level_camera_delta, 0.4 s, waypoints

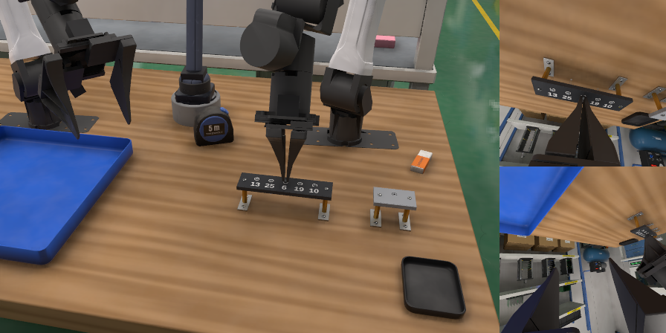R -215 333 624, 47 61 -64, 79 3 62, 75. L 53 411 607, -7 88 -47, 99 0 -14, 3. Camera 469, 0 55 84, 100 0 0

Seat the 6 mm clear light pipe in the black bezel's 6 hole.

R500500500500500500500 L498500500500500501515
